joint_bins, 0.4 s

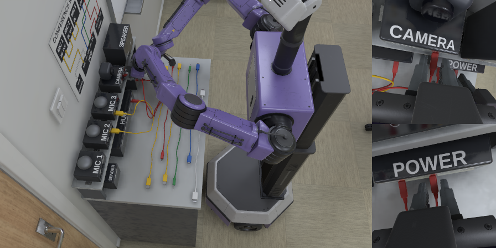R joints 112 53 47 107 51 54 -126, 580 -265 59, 49 -1 -87, -3 -100 0, 23. L joints 107 -7 65 65 76 58 -116, 615 -149 159, 50 -24 -83, -3 -96 26, 23. Torso joints 724. Base. Camera 308 730 1271, 4 -50 -86, -100 -6 -1

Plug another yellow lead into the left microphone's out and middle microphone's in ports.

141 136 124 145 121 142 135 62 151 142 129 174 119 138 161 62 128 128 128 128
